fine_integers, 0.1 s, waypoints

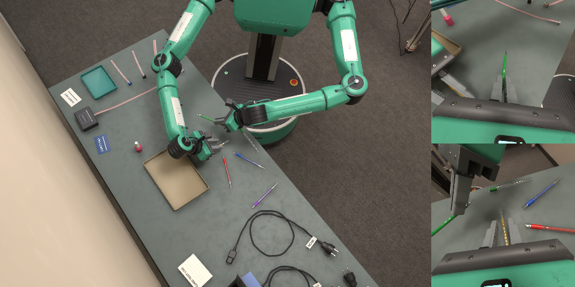R 685 -133 33, -48 59 -65, 78 62 -1, 22. L 594 -148 62, -13 -72 -68, -94 31 -15, 6. Camera 1372 -21 1472, -43 -8 -90, -17 99 0
68514,-13285,3263,-10168,-20920,-4501,2186,59442,-14814,6230,13767,-20418,7608,558

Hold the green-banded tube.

67316,-11809,5052,-12441,-20030,-5414,2186,60297,-10765,10040,12582,-22578,8687,0
